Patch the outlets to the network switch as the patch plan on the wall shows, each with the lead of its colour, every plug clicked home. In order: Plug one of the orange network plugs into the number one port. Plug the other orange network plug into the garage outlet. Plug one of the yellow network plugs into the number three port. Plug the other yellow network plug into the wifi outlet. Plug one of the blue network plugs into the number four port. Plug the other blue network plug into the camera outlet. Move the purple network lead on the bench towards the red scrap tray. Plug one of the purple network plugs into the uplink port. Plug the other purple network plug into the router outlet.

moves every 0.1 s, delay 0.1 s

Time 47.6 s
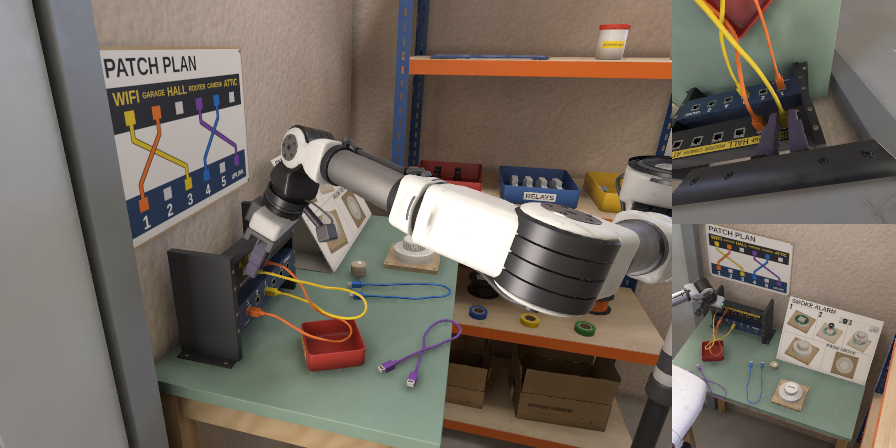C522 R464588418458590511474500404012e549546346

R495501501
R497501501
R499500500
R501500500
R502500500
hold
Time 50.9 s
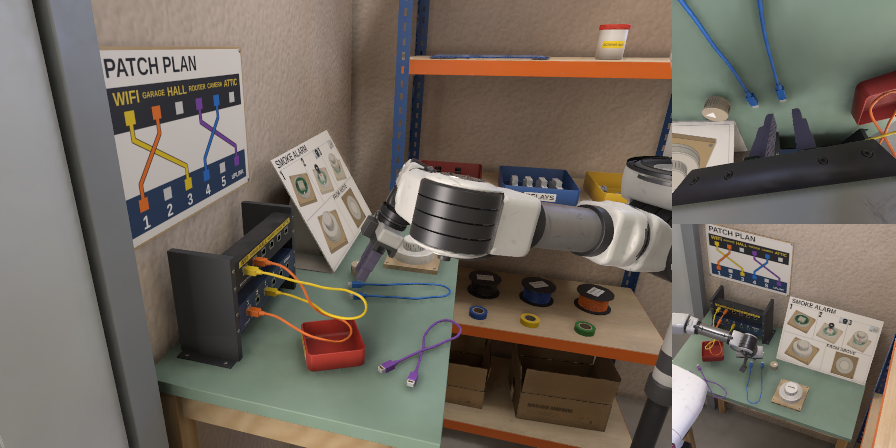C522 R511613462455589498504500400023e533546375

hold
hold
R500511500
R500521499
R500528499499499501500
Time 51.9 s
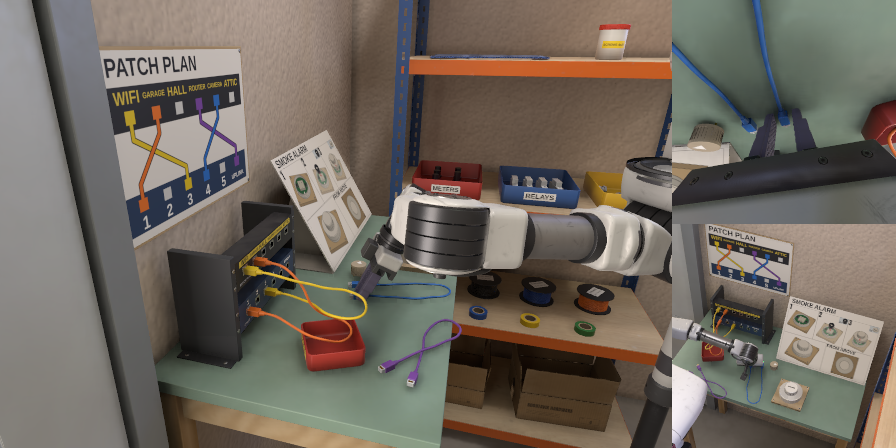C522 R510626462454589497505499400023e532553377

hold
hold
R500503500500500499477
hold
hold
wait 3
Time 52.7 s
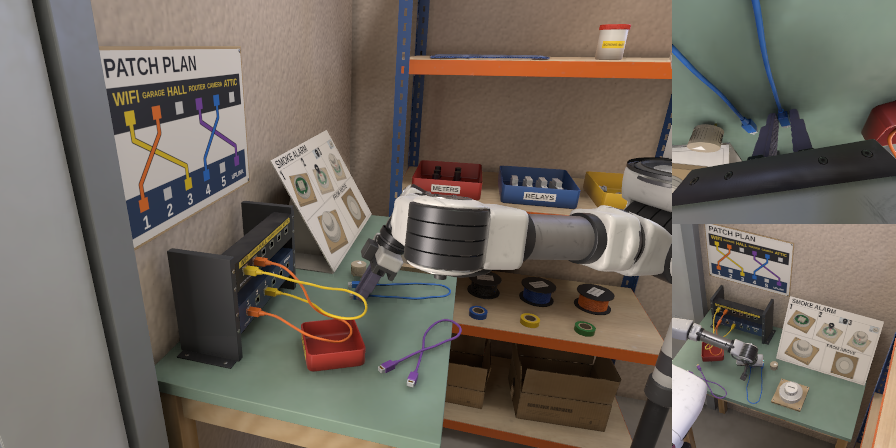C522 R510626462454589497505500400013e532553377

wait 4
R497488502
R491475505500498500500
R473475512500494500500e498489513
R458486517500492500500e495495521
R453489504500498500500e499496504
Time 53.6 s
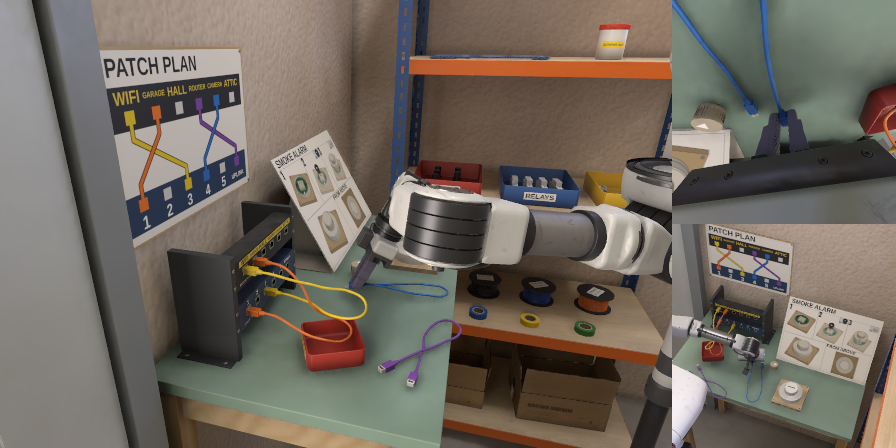C522 R503618465454589495510500401012e531550381

R459484482500506501500e507494476
R475476460501514501500e518488449
R491472449501519501500
R498472446500521501500
R495476451500520500500
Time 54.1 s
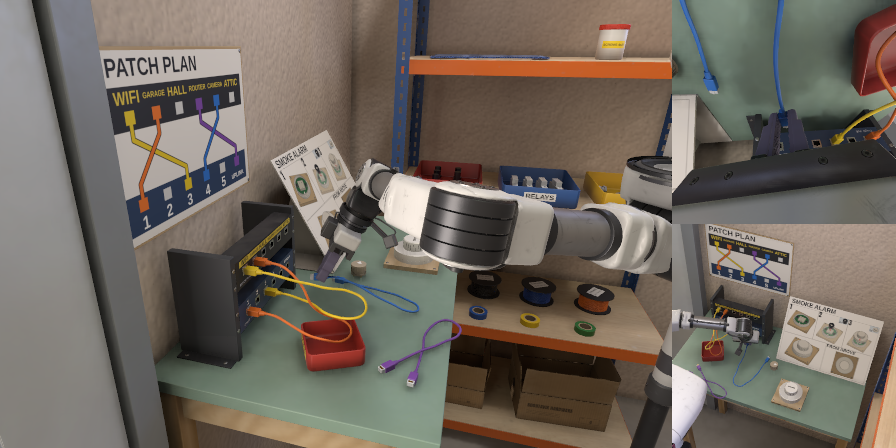C522 R490609453454589502496500400012e537546365

R484490471500515500500e520501468
R473504491500509500500
R471514505499504500500
R477515508
R488510506
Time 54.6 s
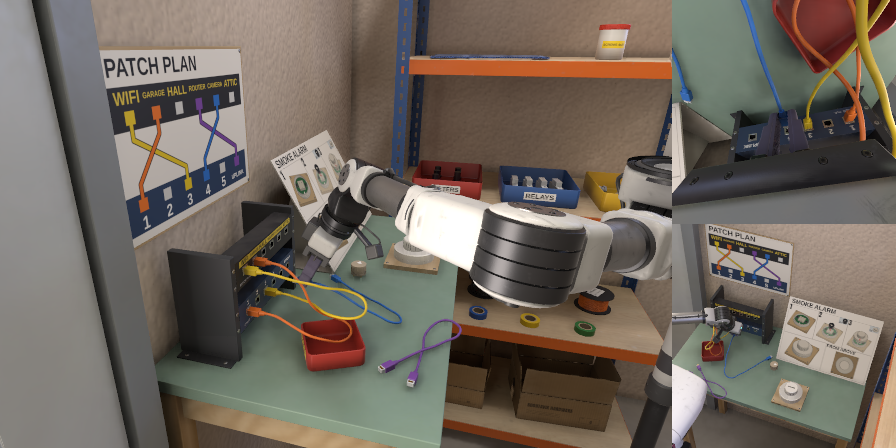C522 R480607441456589512473500404012e543549353

hold
hold
R500500500
R499500500
R495500501
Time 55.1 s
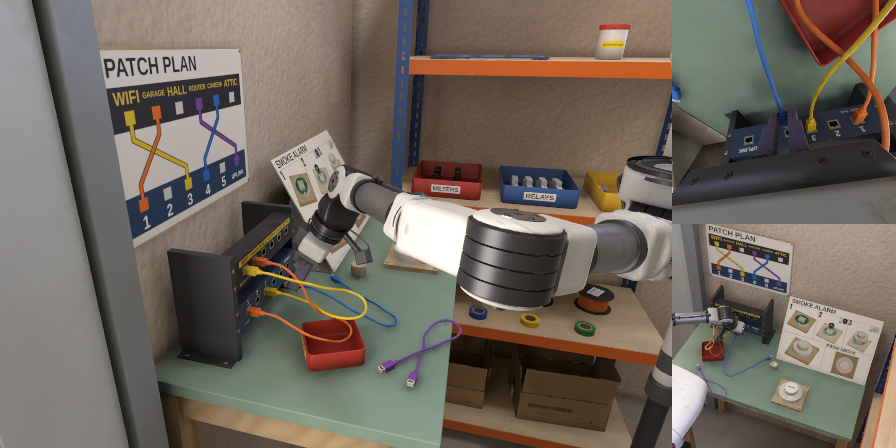C522 R478608442455588512473500404012e543550354

R491499502
R489500503
R491500503
R493500502
R495500501e499497503
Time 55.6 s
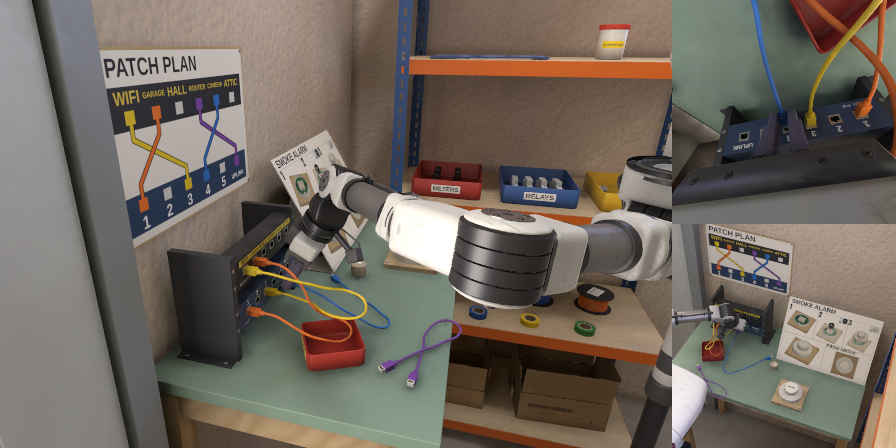C522 R474608443455589512473500404012e541551356

R495500502
R494500502
R493500502
R491500502
R490500503
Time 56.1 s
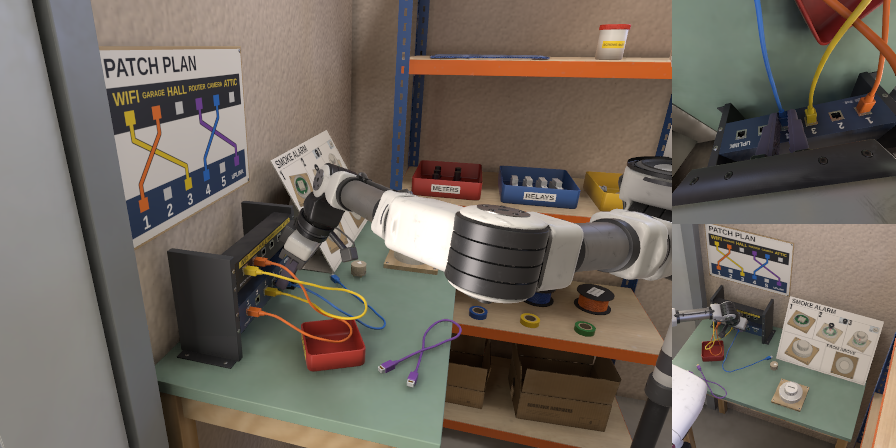C522 R472608444456589512473500404012e540550358

R489500503
hold
hold
R495500501
R497500500
R499500500
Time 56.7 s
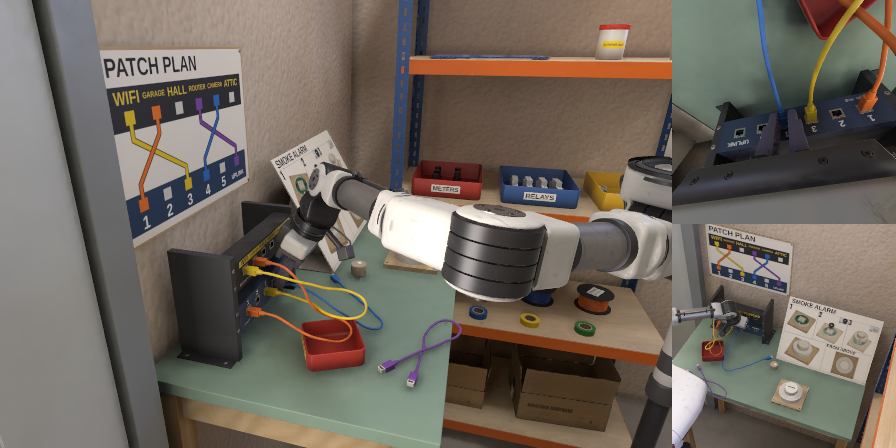C522 R471608444456589512473500404012e540551359

R501500499
hold
hold
R501500499500500500512
hold
hold
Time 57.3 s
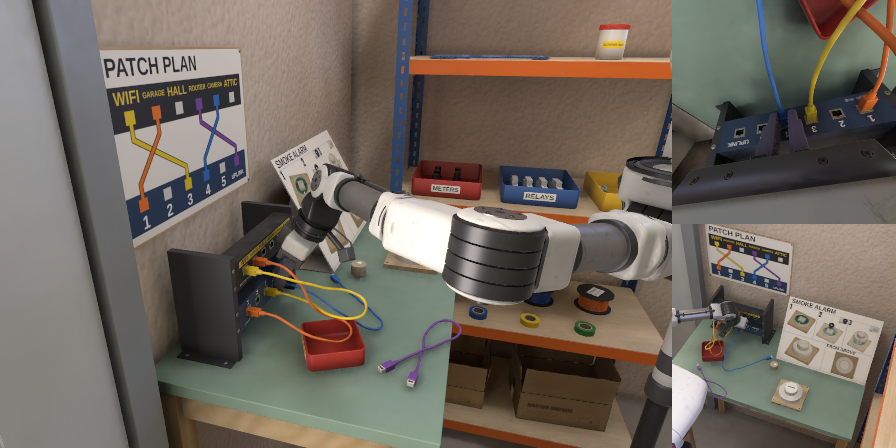C522 R471608444455589512473500404012e540551358

hold
R501498499
R505489499500502500500
R511479499500504500500e506487494
R517474505500508500500e507485493
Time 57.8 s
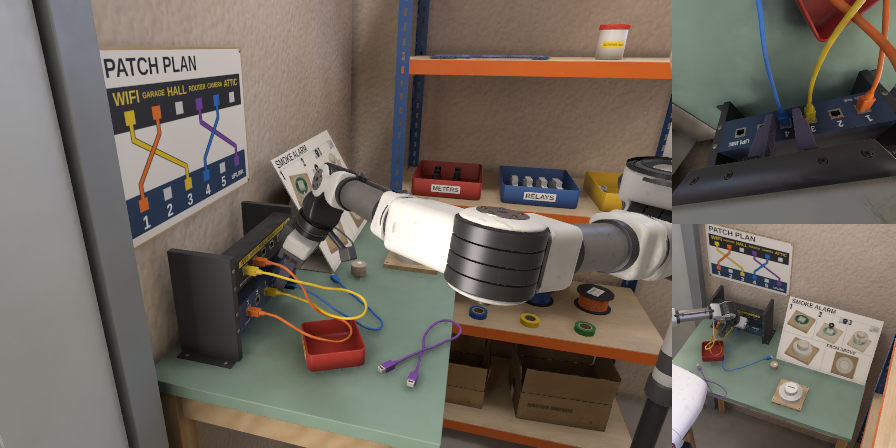C522 R472607444455589513472500404024e541550357

R523476515500513500500e504488498
R526488530500520499500e498497505
R528501543499524499500
R528513549499527499500
R527519549500527499500e486517520
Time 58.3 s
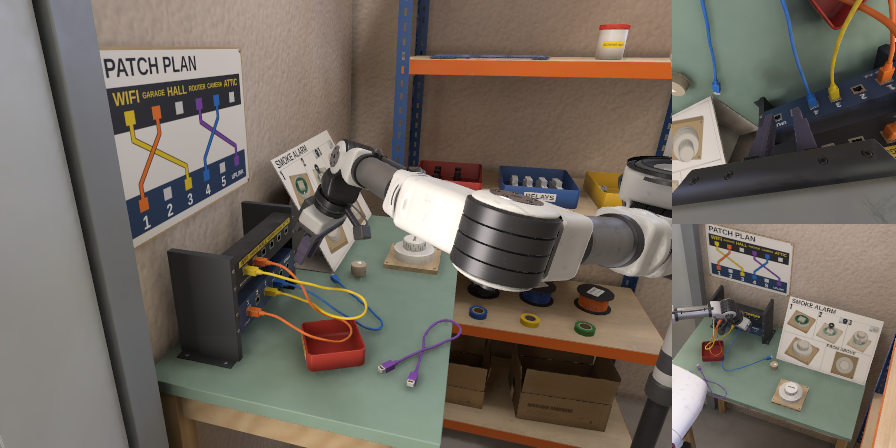C522 R483599454461589524448500415024e541547358

R526525544500526499500e487518520
R525527541500525500500e488519520
R521525534500522500500
R515519526500516499500
R508510513500509499500
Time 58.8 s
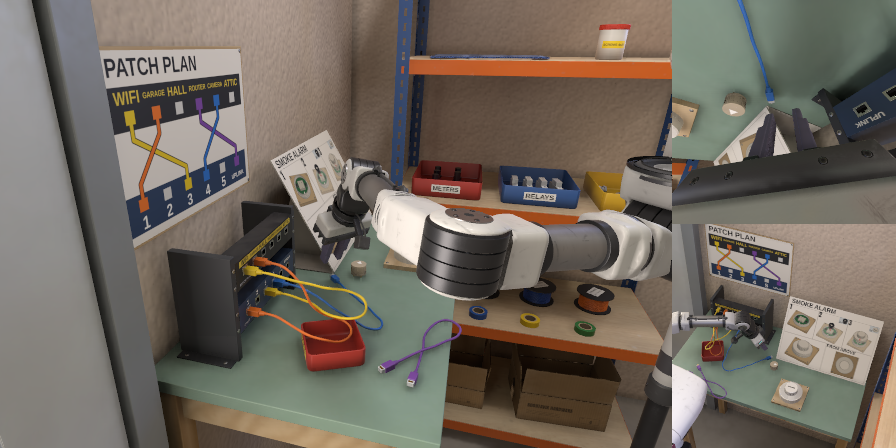C522 R495610477475589537416500446024e534556369

R503504505500503500500
hold
hold
R500511500
R500521500501500501500
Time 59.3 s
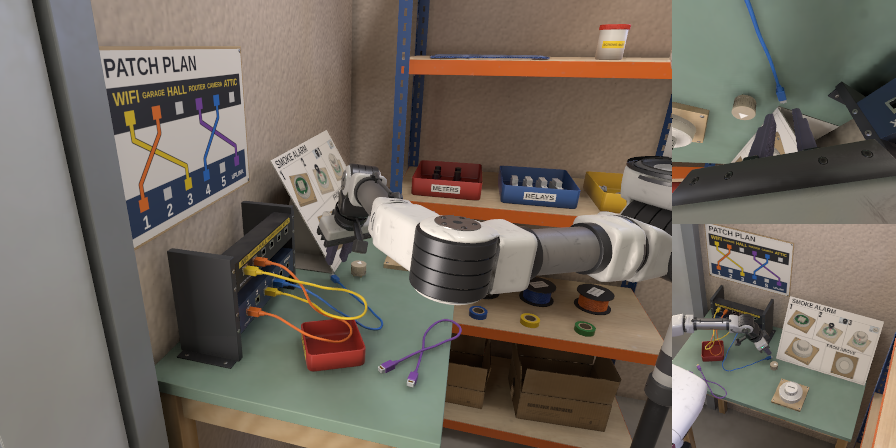C522 R497613480479590539412500452024e533558371

R501528500502500501500e500514498
R501526499e501511496
R501520499501499500500
R500514500
R499506500
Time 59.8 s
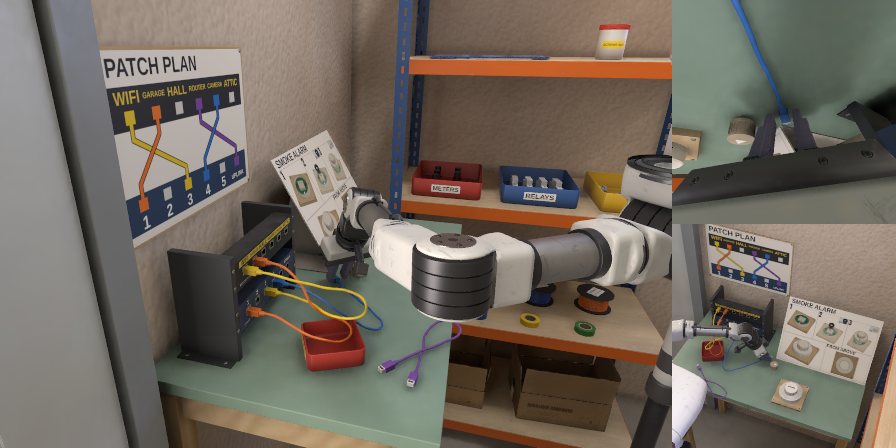C522 R498625480478589541413500451024e533565370

hold
hold
R500503500500500500476
hold
hold
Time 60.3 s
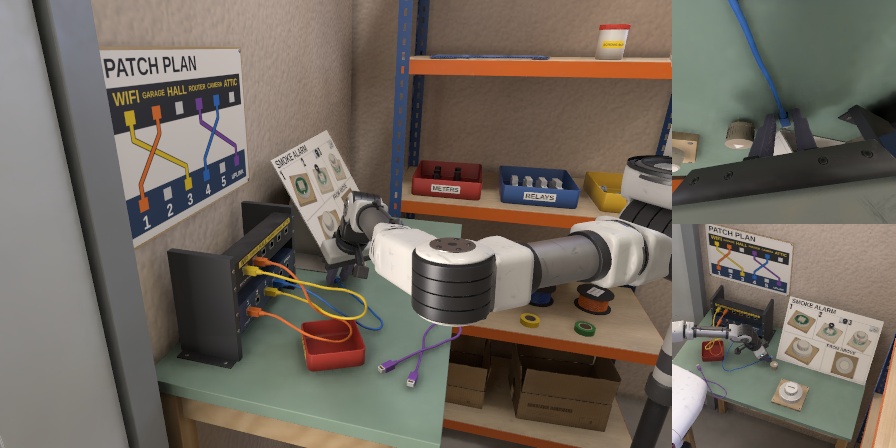C522 R498626480477588541413500451023e533565370

hold
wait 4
R500489500499499499500
R500475499499496499500
R498460496500492500500e502475497
R496454490500489500500e504470495
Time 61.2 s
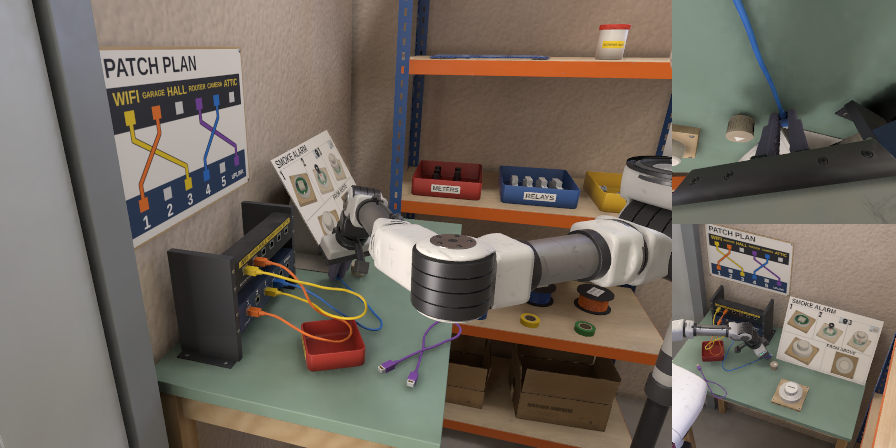C522 R498619480476589540414500448012e533560370

R492450480500483500500e508468488
R490450471500478500500e511468485
R488452464500475500500e514468482
R488456462500475500500e515469483
R488463460500477500500e516474483
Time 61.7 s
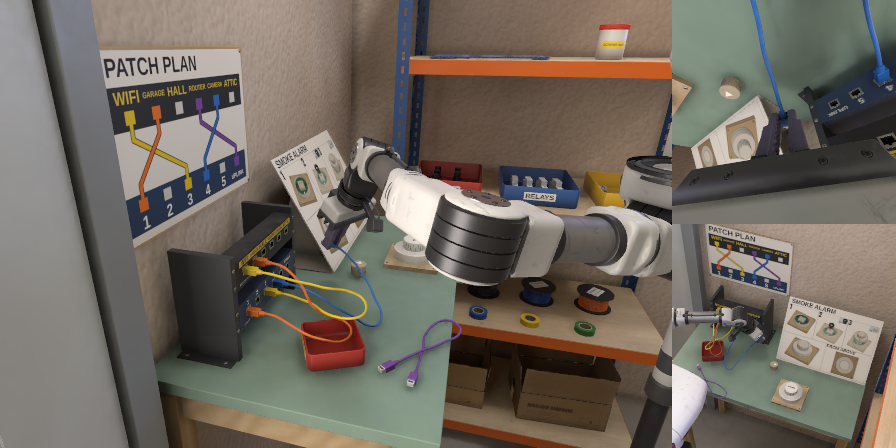C522 R494597469465588531434500425012e538547364

R486471460500478500500e515479484
R482484466500480500500e511486489
R478496476499482500500
R478507489499487500500
R481512499500492500500
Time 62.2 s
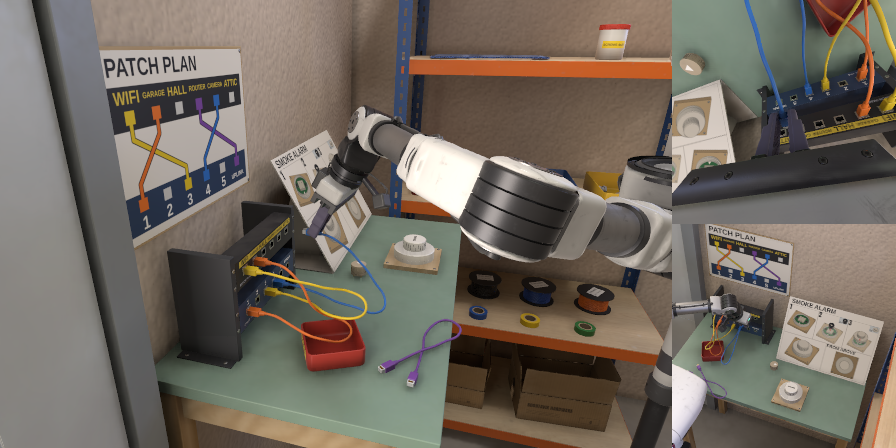C522 R486585451456588516466500406012e544538358

R489510502500496500500
hold
hold
hold
hold
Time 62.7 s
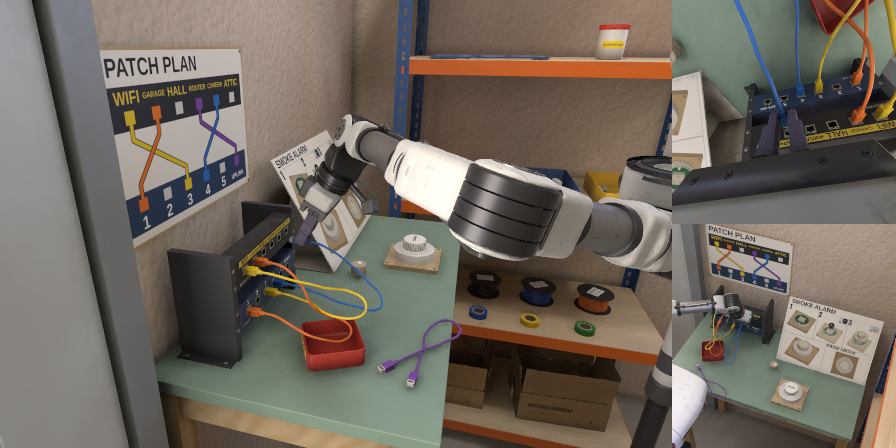C522 R481588450455589512473500404012e542539361

hold
hold
hold
R495500502
R490500504
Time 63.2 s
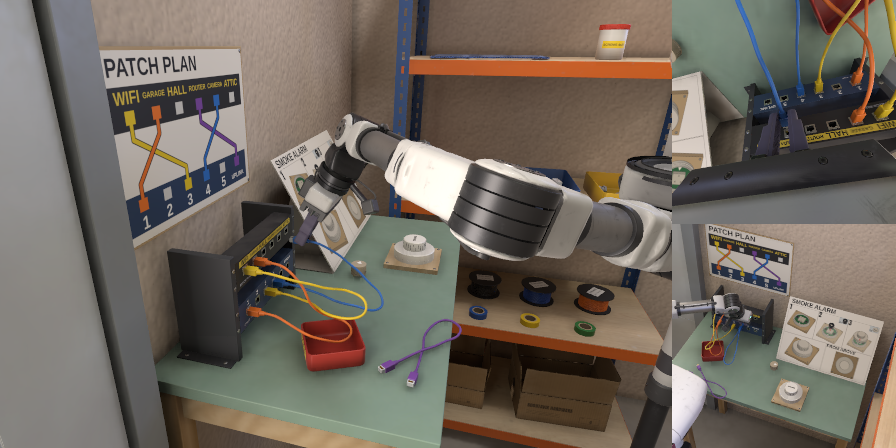C522 R481588451455589512473500404012e542539361

R489500504
R491500503
R493500502
R495500501
R495500501
